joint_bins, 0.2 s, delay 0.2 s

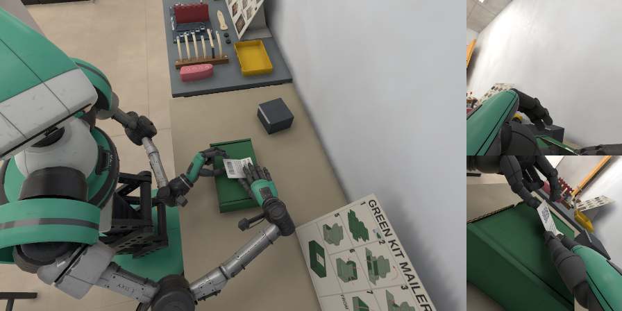R joints 61 35 -50 75 103 -76 -72, 543 -98 843, 0 23 -97, -8 97 23, 30, tips 55 104 74, 27 143 97, 5 154 101, -17 145 98, -40 123 85. L joints 28 10 -72 105 -82 -103 121, 456 12 922, 96 8 -27, -13 -73 -67, 27, tips 15 -24 125, 24 -65 125, 6 -65 125, -10 -40 66, -21 -39 59. Torso joints 220. Base. Camera 392 -381 1645, 12 49 -86, 98 -20 2

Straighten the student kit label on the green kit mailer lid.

128 127 128 126 128 128 127 39 128 128 128 127 128 128 128 128 128 128 128 127 128 128 128 121 127 131 129 122 131 127 56 128 127 128 128 128 128 128 128 128 128 128 128 128 128 128 128 128 128 128
